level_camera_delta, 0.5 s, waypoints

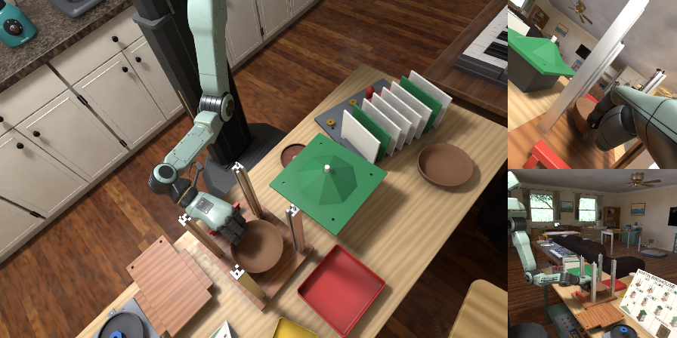R -192 834 301, 35 90 -24, 75 -43 -50, 0, tips 21 46 149, 29 66 151, 6 64 149, -16 68 145. Base. Camera 915, -15 85 51, 98 18 0

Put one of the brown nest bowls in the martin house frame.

R499505500501500501501t500521492i498484493m500496498r500495498 B500500500
